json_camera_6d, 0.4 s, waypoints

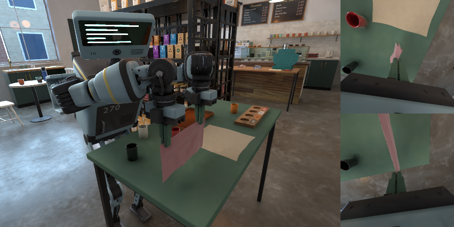R -13 86 539, 3 94 33, 79 19 -59, 2. L 112 27 682, 3 94 35, 77 20 -61, 2. Base. Camera 437, -3 -94 -34
{"right": {"position": [-0.013, 0.086, 0.539], "rotation": [0.618, -0.277, 0.736, 0.786, 0.187, -0.589], "gripper": 0.002}, "left": {"position": [0.112, 0.027, 0.682], "rotation": [0.636, -0.288, 0.716, 0.771, 0.196, -0.605], "gripper": 0.002}, "base": [0.000, 0.000, 0.000]}

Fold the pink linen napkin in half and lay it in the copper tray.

{"right": {"position": [-0.014, 0.067, 0.532], "rotation": [0.622, -0.278, 0.732, 0.783, 0.192, -0.592], "gripper": 0.000}, "left": {"position": [0.111, 0.008, 0.675], "rotation": [0.636, -0.289, 0.715, 0.771, 0.197, -0.606], "gripper": 0.000}, "base": [-0.001, 0.000, 0.000]}
